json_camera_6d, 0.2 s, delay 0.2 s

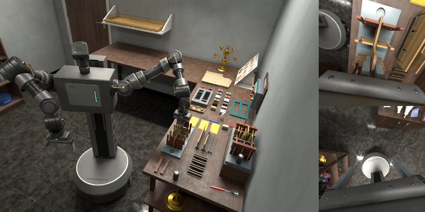R -548 246 1146, -6 81 58, -100 -7 0, 110. L 147 145 1406, -6 81 58, 91 29 -30, 11. Base. Camera 1063, 6 -81 -58
{"right": {"position": [-0.548, 0.246, 1.146], "rotation": [-0.037, 0.584, -0.811, -0.998, -0.070, -0.005], "gripper": 0.110}, "left": {"position": [0.147, 0.145, 1.406], "rotation": [0.411, -0.509, 0.756, 0.910, 0.285, -0.303], "gripper": 0.011}, "base": [0.000, 0.000, 0.000]}

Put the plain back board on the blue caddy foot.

{"right": {"position": [-0.548, 0.246, 1.146], "rotation": [-0.037, 0.584, -0.811, -0.998, -0.070, -0.004], "gripper": 0.110}, "left": {"position": [0.147, 0.140, 1.403], "rotation": [0.411, -0.508, 0.757, 0.910, 0.284, -0.303], "gripper": 0.022}, "base": [0.000, 0.000, 0.000]}
